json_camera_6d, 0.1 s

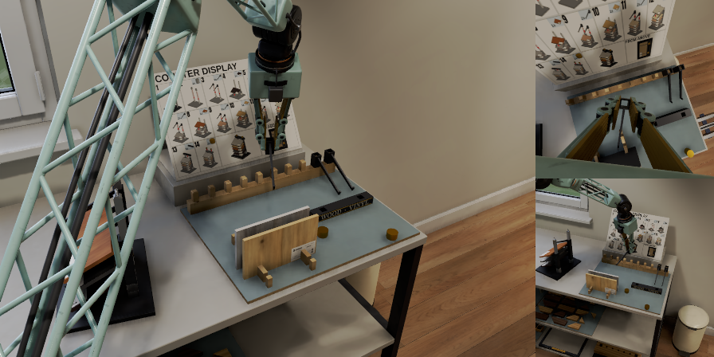R 5 -103 1301, -4 69 72, 100 -3 9, 22. Base. Camera 809, 2 -85 -53
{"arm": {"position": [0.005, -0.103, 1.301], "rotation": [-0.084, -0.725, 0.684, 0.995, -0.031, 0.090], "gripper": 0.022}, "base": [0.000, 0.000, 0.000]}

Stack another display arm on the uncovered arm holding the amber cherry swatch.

{"arm": {"position": [-0.028, -0.098, 1.255], "rotation": [0.069, -0.703, 0.708, 0.998, 0.059, -0.038], "gripper": 0.009}, "base": [0.000, 0.000, 0.000]}
